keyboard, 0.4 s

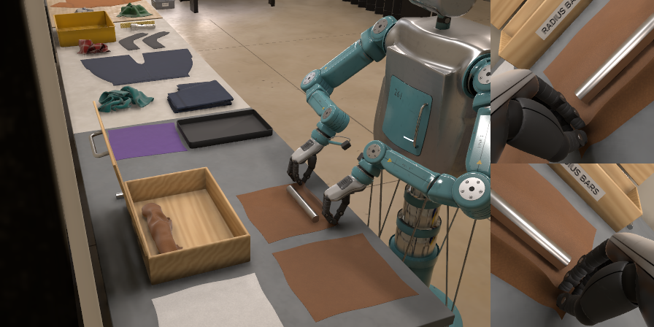R 180 863 1447, -2 100 -1, -95 -2 -31, 0, tips 16 42 122, 22 55 124, 4 54 123. L 255 864 1240, -1 100 -1, 96 2 30, 0, tips 15 -43 122, 20 -56 124, 4 -54 124. Base. Camera 1736, 0 48 87, 100 0 0

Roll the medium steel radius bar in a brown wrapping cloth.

R> a7 r15 s3 L> a6 r16 s1
